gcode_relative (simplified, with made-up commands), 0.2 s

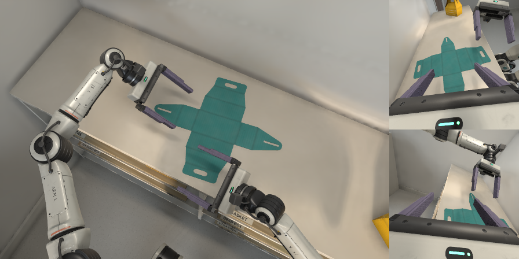R 425 179 103, -1 93 -36, 95 12 28, 128. L 572 331 107, 18 -77 -61, -98 -20 -4, 128. Base. Camera 225 28 996, 32 23 -92, 57 -82 0

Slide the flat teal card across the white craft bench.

T2 G91 G1 X13.5 Y-9.6 Z-2.8 A3.3 B2.3 C1.7 S128.0
